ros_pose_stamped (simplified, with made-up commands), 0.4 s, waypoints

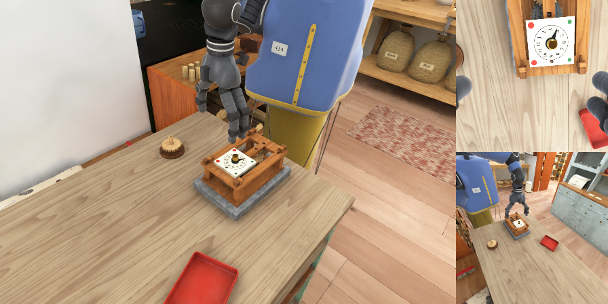R 669 -18 260, 0 0 -100, 40 92 0, 128, tips 0 -77 177, 15 74 178, -15 74 178. Base. Camera 1211 290 687, -67 -34 -65, -48 87 4
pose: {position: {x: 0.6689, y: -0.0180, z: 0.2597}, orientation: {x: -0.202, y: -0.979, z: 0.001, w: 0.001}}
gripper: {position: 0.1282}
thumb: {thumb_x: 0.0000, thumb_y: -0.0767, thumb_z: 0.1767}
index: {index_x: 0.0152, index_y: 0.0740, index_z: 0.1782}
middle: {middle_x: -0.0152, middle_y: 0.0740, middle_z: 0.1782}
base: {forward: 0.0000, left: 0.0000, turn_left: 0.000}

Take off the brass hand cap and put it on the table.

pose: {position: {x: 0.6440, y: 0.0268, z: 0.1812}, orientation: {x: -0.396, y: -0.918, z: -0.003, w: 0.000}}
gripper: {position: 0.1019}
thumb: {thumb_x: 0.0000, thumb_y: -0.0658, thumb_z: 0.1769}
index: {index_x: 0.0152, index_y: 0.0561, index_z: 0.1783}
middle: {middle_x: -0.0152, middle_y: 0.0561, middle_z: 0.1783}
